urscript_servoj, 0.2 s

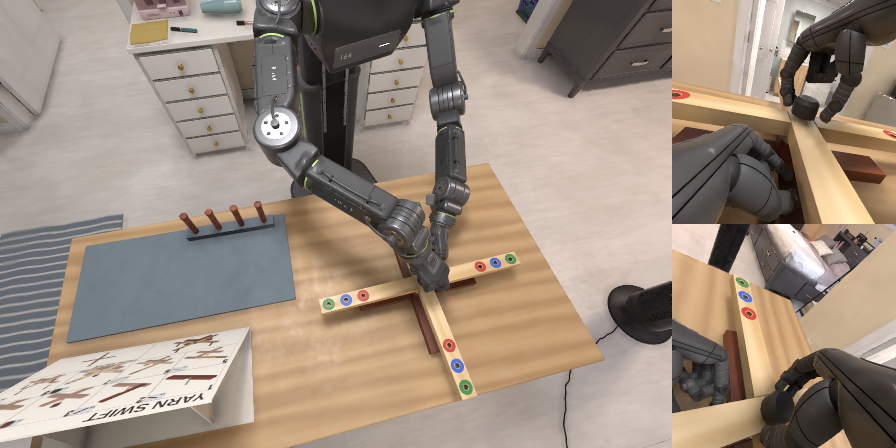R joints 74 28 -78 59 76 -51 -1, 684 -151 97, -2 -2 -100, 86 51 -3, 37, tips 12 15 104, 20 64 106, 5 65 105, -8 34 51, -18 34 46. L joints 41 -1 -44 54 50 -27 41, 631 -123 30, 1 -82 -57, -100 -1 0, 5, tips 13 -27 105, 13 -51 105, 5 -37 62, -8 -34 55, -18 -33 50. Torso joints 739. Base. Camera 798 -442 767, -43 23 -88, 45 89 1
servoj([1.2854, 0.4863, -1.3630, 1.0304, 1.3217, -0.8853, -0.0146]) # right
rq_move(138) # right
set_thumb([0.012, 0.015, 0.104]) # right
set_index([0.020, 0.064, 0.106]) # right
set_middle([0.005, 0.065, 0.105]) # right
set_ring([-0.008, 0.034, 0.051]) # right
set_little([-0.018, 0.034, 0.046]) # right
servoj([0.7180, -0.0180, -0.7711, 0.9486, 0.8761, -0.4672, 0.7108]) # left
rq_move(240) # left
set_thumb([0.013, -0.027, 0.105]) # left
set_index([0.013, -0.051, 0.105]) # left
set_middle([0.005, -0.037, 0.062]) # left
set_ring([-0.008, -0.034, 0.055]) # left
set_little([-0.018, -0.033, 0.050]) # left
set_torso([0.739])
set_base([0.000, 0.000, 0.0000])

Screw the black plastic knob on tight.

servoj([1.2763, 0.3600, -1.2071, 0.6823, 1.6751, -1.0484, -0.8605]) # right
rq_move(139) # right
set_thumb([0.013, 0.015, 0.104]) # right
set_index([0.020, 0.064, 0.105]) # right
set_middle([0.006, 0.064, 0.105]) # right
set_ring([-0.008, 0.035, 0.054]) # right
set_little([-0.019, 0.034, 0.048]) # right
servoj([0.7192, -0.0220, -0.7742, 0.9334, 0.8818, -0.4593, 0.7003]) # left
rq_move(243) # left
set_thumb([0.005, -0.028, 0.104]) # left
set_index([0.013, -0.052, 0.106]) # left
set_ring([-0.008, -0.034, 0.056]) # left
set_base([0.000, 0.000, -0.0004])
